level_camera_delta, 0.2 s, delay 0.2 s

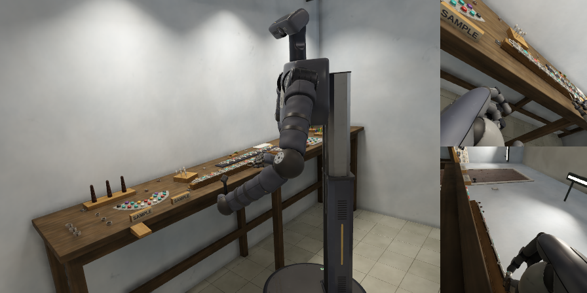R 154 484 1593, -84 37 40, -54 -67 -51, 0, tips 16 36 124, 17 56 125, 6 45 63, -10 42 56, -22 42 51. L 25 509 1215, 63 24 74, 78 -22 -59, 28, tips 16 -17 107, 17 -77 108, 6 -44 74, -10 -40 66, -21 -39 60. Base. Camera 521, -2 22 98, 100 9 0

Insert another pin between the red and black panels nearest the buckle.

R495499508499498499500t502512496i502488495m500500501r500500500l500500500 L500500500500500500499t500500500i500500500m500500500l500500500 B500500500
